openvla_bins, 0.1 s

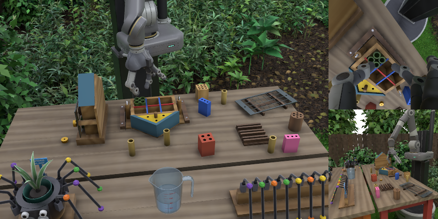R -97 -93 1463, 6 81 58, 63 -48 61, 42, tips 0 -34 175, 30 112 167, 0 32 178, -30 115 165. Base. Camera 863, -4 -83 -56

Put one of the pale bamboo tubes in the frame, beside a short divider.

145 126 130 128 128 128 75 128 128 128 128 130 126 128 128 128 128 129 127 128 128 128
